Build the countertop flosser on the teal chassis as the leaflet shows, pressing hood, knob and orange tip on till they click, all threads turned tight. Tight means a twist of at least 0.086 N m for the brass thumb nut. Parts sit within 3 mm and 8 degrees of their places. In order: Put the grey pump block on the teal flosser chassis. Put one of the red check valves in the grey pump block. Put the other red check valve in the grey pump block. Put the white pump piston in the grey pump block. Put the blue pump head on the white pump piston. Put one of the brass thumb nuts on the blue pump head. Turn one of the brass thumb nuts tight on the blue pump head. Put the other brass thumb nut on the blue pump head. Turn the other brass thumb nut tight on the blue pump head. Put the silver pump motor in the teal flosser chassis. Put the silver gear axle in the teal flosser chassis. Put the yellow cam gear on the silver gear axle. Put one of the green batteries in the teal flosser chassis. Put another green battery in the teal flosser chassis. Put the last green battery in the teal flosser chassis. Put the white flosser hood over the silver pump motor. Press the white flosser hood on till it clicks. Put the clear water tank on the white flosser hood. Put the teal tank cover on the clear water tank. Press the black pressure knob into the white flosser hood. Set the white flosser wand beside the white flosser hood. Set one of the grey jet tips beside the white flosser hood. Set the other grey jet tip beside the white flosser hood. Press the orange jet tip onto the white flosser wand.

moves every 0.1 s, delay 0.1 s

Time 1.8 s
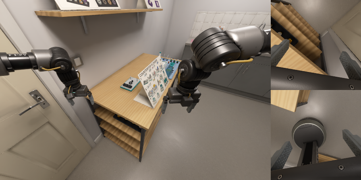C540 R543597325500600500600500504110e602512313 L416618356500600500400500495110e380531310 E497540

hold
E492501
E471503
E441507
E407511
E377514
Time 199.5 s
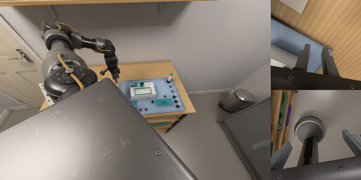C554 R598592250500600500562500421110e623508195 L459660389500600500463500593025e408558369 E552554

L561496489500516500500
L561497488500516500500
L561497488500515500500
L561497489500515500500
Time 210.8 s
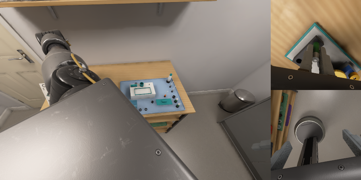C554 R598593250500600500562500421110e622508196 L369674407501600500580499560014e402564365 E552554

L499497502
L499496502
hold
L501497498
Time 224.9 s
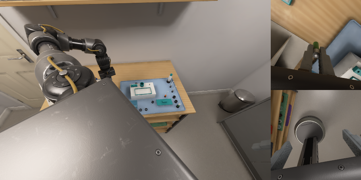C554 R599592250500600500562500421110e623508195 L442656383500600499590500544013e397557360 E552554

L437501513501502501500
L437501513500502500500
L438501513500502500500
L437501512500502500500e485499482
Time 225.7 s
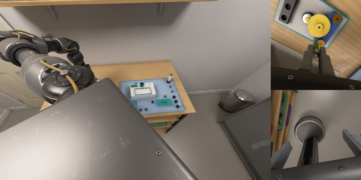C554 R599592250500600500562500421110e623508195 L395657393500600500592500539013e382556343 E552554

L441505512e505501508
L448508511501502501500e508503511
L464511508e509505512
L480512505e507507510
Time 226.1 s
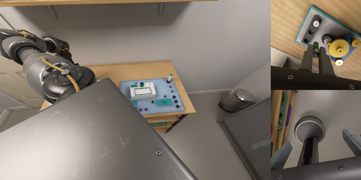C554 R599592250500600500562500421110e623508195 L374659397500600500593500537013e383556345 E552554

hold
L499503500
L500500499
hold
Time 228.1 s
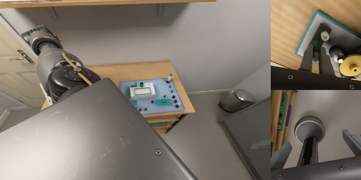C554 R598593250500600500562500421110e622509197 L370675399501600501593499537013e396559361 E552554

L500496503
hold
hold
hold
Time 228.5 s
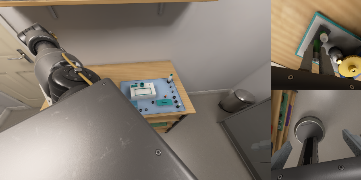C554 R599593250500600500562500421110e623508195 L371674398500600500593500537013e395557358 E552554

hold
hold
L499501501
L499501501
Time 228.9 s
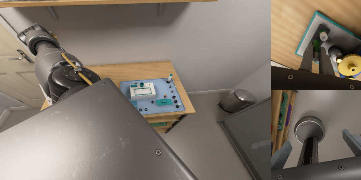C554 R598593250500600500562500421110e623508195 L371674398500600500593500537013e395557358 E552554

L499500501
hold
hold
hold
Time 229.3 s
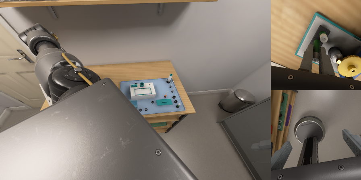C554 R598593250500600500562500421110e623508195 L370674399500600500593500537013e395557359 E552554

hold
L500495499498500499500
L500488499495500498500
L500480499491500496500
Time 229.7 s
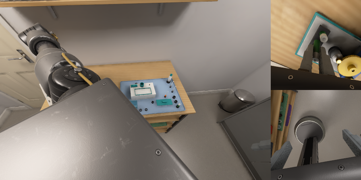C554 R599593250500600500562500421110e623509195 L371673398500600499593500537013e395557358 E552554

L500476499487500495500
L500475498484500494500
L501477499483500493500
L501482499485500493500e525528517
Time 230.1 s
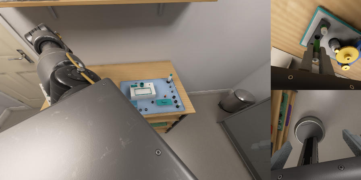C554 R598593250500600500562500421110e623508195 L370664398507598482593500537013e398558361 E552554

L501486499487500495500e521531512
L501493498492500497500e513524506
Le506511502
hold
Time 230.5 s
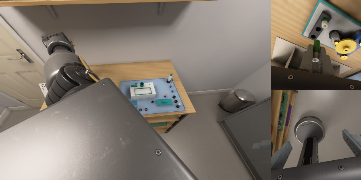C554 R599592250500600500562500421110e623508195 L370659398513594468593500537013e406568366 E552554

hold
hold
L500499500
L500500500
R500505500e500506500 L500505500e500505500
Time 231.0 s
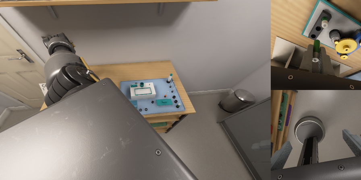C554 R598592250500600500562500421110e623508195 L370659398513594468593500537013e406568366 E552554

R500513500e500515500 L500513499e500514500
R500522499e500523500 L500522499e500522500
R500527500e501526500 L500526500e500526500
R500526500e500525500 L500526501e500526500
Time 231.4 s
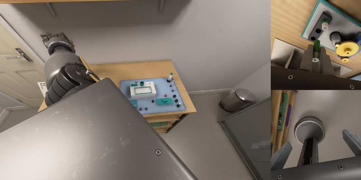C554 R598592250500600500562500421110e623508195 L371659398513594469593500537013e406568366 E552554

R500521500e499521499 L500520501e500522500
Re499513499 L500511500
R500504499
hold
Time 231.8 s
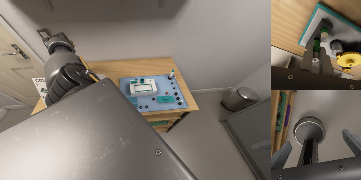C554 R598592250500600500562500421110e623508195 L371659398513594468593500537013e406568366 E552554

L500500499
hold
hold
L500501500
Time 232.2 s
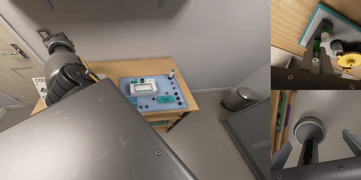C554 R598592250500600500562500421110e623508195 L370659398513594468593500537013e406568366 E552554

L501501499
hold
hold
hold
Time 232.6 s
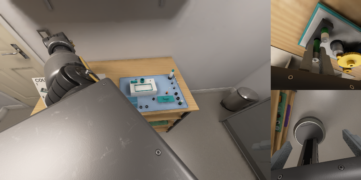C554 R598592250500600500562500421110e623508195 L371659397513594468593500537013e406568366 E552554

hold
hold
L500499499
hold
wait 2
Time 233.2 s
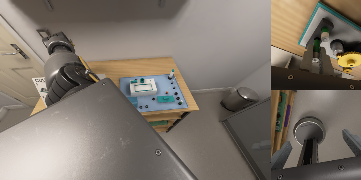C554 R598592250500600500562500421110e623508195 L371659397513594468593500537013e406568366 E552554

L501502500
L501506500
L500510500
L499512500
L500512500
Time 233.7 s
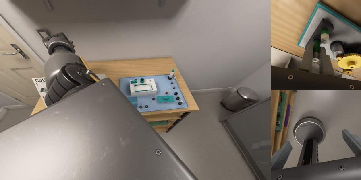C554 R598592250500600500562500421110e623508195 L371661397513594468593500537013e406568366 E552554

L500511500
L500507500
hold
hold
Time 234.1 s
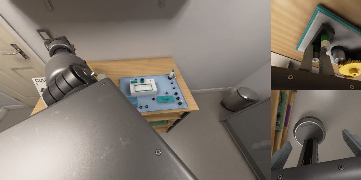C554 R598592250500600500562500421110e623508195 L371665397513594468593500537013e406572365 E552554

hold
L500500500500500500512
hold
hold
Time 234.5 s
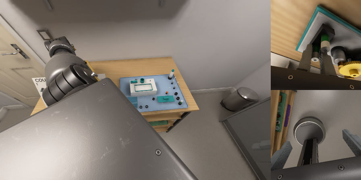C554 R598592250500600500562500421110e623508195 L371665397513594468593500537024e406572365 E552554

hold
L500498502504500501500
L499495503509500504500
L498492503514500506500
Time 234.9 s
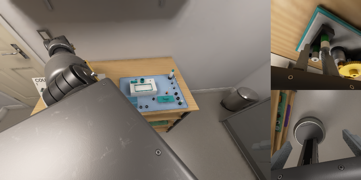C554 R598592250500600500562500421110e623508195 L371665398512595471593500537025e405571365 E552554

L498491502516500507500
L498490502516500507500
L499490504516500506500
L500483504513500505500
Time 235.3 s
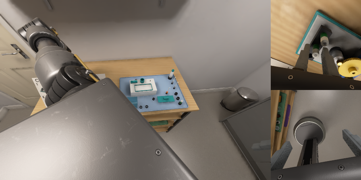C554 R598592250500600500562500421110e623508195 L370662399503599491593500537025e397553360 E552554

L503472502508500503500
L508464500
R501500500 L516465497
L524471496
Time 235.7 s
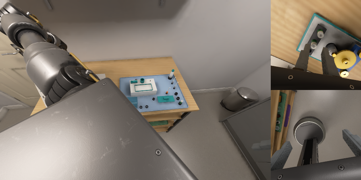C554 R598592250500600500562500421110e623508195 L372651399500600500593500537025e392541353 E552554

L532478495
L540486494
L548493493
L554498491
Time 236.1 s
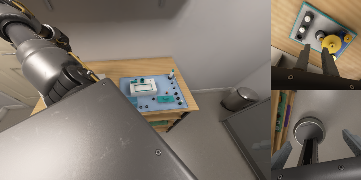C554 R599592250500600500562500421110e623508195 L384644397500600500593500537025e390532350 E552554

L558501490
L561502490
L562503490
L561503490
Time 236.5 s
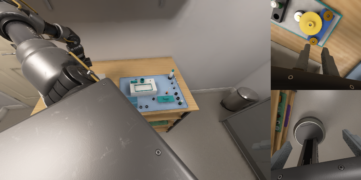C554 R599592250500600500562500421110e623508195 L406644394500600500593500537025e391531350 E552554

L562503490
L562502490500501500500
L562502490
L562503489
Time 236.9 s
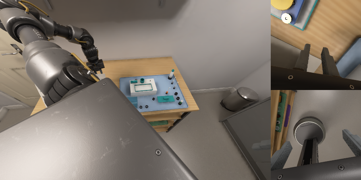C554 R599592250500600500562500421110e623508195 L429645390499600500593500537025e395536355 E552554

L561503489
L561503489
L561503488
L560503487
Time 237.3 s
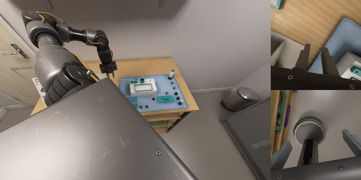C554 R599592250500600500562500421110e623508195 L452646386500600500593500537025e401548363 E552554

L558502487
L555502487e541532522
L550502488e540518520
L545502490500501500500e540503519
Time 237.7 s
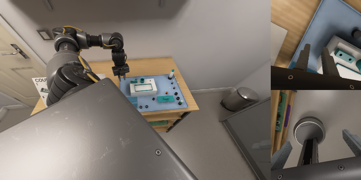C554 R599592250500600500562500421110e623508195 L474647381500600500593500537025e415564372 E552554

L545502488e543501518
L550502487e551500518
L556502484e557498517
L560502483e564494515
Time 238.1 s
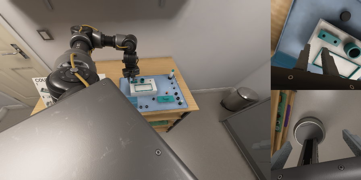C554 R599592250500600500562500421110e623508195 L492647376500600500593500536025e432565379 E552554

L561502481e567491511
L560502481e567487507
L558502480e566481503
L558502479e569479498
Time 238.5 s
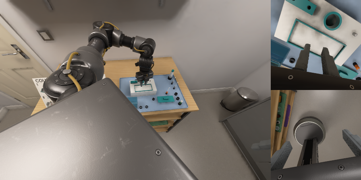C554 R598593250500600500562500421110e623508195 L514649369499600500593500536025e456563383 E552554

L558502479e568482493
L558502478e564491488
L558503477e560497484
L558502477
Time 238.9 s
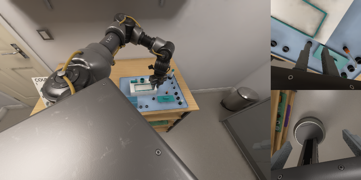C554 R599592250500600500562500421110e623508195 L536649362499600500593501536025e482556381 E552554

L558503477
L558503477
L558503477500501499500
L557503477
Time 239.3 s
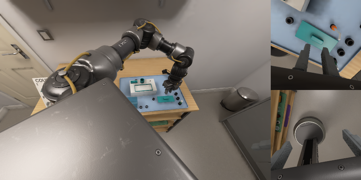C554 R599593250500600500562500421110e623509195 L558651353499600500593501536025e504558373 E552554

L555505478
L550508479
L540511484
L525513490
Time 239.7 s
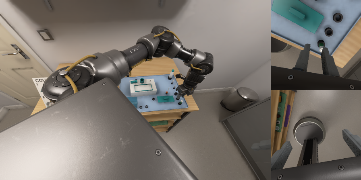C554 R598593250500600500562500421110e623509195 L578653345500600500594501535025e522560360 E552554

L510512496
hold
L499502501
hold
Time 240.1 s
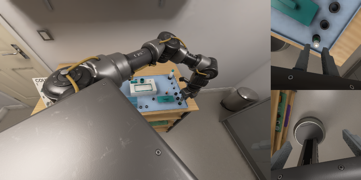C554 R599593250500600500562500421110e623509195 L583657343500600500594500535025e528564354 E552554

hold
L501505500
L501511501
L500520501
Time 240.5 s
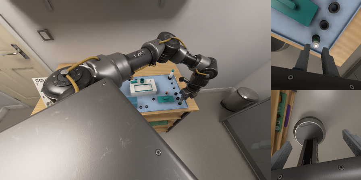C554 R599593250500600500562500421110e623509195 L583658343500600500594500535025e528564354 E552554

L500524501
L500521500
L500514500
L500506500
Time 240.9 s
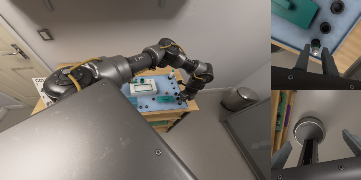C554 R599593250500600500562500421110e623509195 L583666343500600500594500535025e529569352 E552554

hold
L500500500
L500500500500500500484
hold
hold
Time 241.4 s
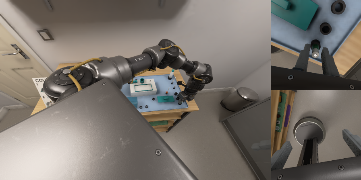C554 R599593250500600500562500421110e623509195 L583667343500600500594500535021e529570352 E552554

hold
hold
hold
L500500500500500500492
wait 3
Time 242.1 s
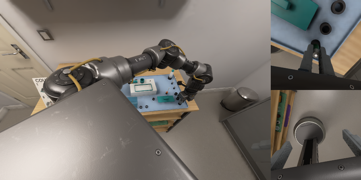C554 R599593250500600500562500421110e623509195 L583667343500600500594500535013e529570351 E552554

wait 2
L500489500
L499476500e497481507
L498462501e496471510
L495457502e492469512
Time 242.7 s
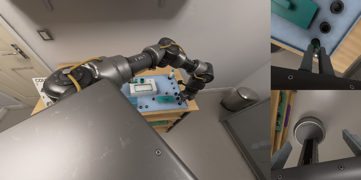C554 R598593250500600500562500421110e623509195 L583663343500600500594500535013e529568352 E552554

L489457503e488465514
L482462507e484465517
L474471510
L467479512e472476523
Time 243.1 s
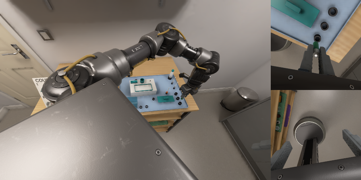C554 R599593250500600500562500421110e623509195 L579648345501600500594499535013e525555358 E552554

L458488515500501500500e465479526
L451493518500502500500e460483527
L444497520499503501500
L441500521
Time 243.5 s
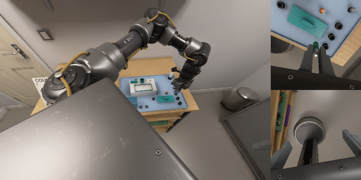C554 R598593250500600500562500421110e623509195 L565642350501600501594499534013e512547368 E552554

L439501522500502501500
L439502522500502500500
L440501522500502500500
L439501522500502500500e440498515
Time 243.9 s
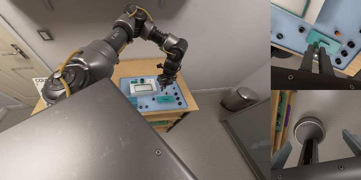C554 R599593250500600500562500421110e623509195 L542642358500600500595500531013e491546378 E552554

L440500521500502500500
L439501520500502501500
L438501520500502501500
L438501519500502501500
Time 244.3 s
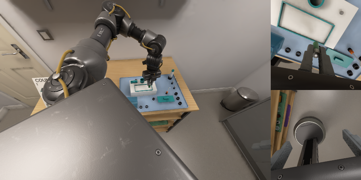C554 R599592250500600500562500421110e623509195 L520642366501600500596499529013e468546383 E552554

L438501518500502500500
L438501517500502500500
L437501516500503500500
L437501515
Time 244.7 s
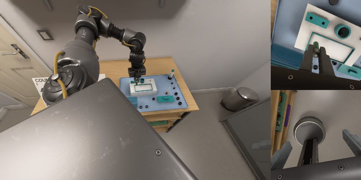C554 R599592250500600500562500421110e623509195 L496643373500600500597500526013e442549382 E552554

L437501514500502501500
L436501513500502501500
L436501512500502500500
L436501511500502500500
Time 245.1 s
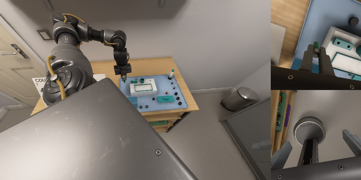C554 R599592250500600500562500421110e623509195 L473643379500600500597500523013e416554373 E552554

L437501510501502500500
Re500500500 L437501509501502501500e456506463
L437501508500502501500e461496464
L436501507500502501500e466487466
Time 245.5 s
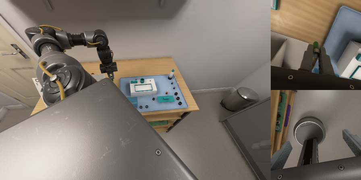C554 R599592250500600500562500421110e623509195 L449644383501600500598499520013e396559359 E552554

L436501506500502500500e470481466
Re500499501 L435501505501502500500e475476469
L436500506501502500500e480478472
L436500505501502501500e483485474
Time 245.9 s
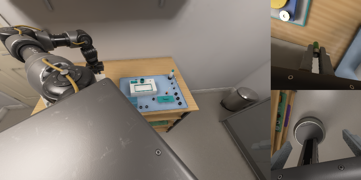C554 R599593250500600500562500421110e623509195 L424645386501600499598500517013e384553346 E552554

L436500506500502500500e485491477
L436501505500502500500e487494479
L435501505500502500500
L436503504501502501500
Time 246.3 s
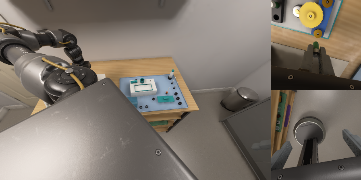C554 R599593250500600500562500421110e623509195 L400645388501600499599499515013e378549338 E552554

L440504504501502501500
L447508504
L463511503
L479512502
